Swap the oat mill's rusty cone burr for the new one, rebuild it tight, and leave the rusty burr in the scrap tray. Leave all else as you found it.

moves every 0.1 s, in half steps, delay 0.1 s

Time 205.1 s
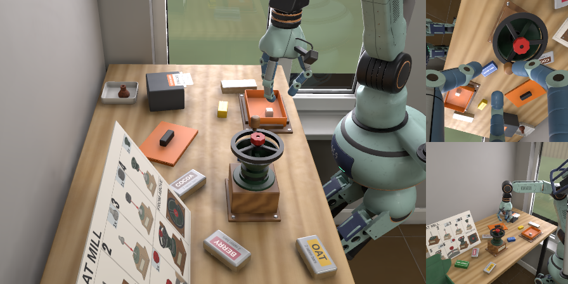C537 R536620469500600500400500503044t500470646i526515647m474515646e595562532

hold
hold
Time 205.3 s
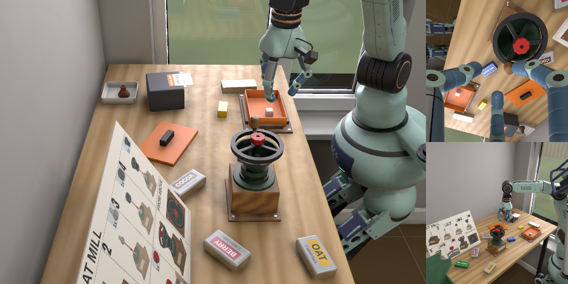C537 R536620469500600500400500503044t500470646i526515647m474515646e595562532

done
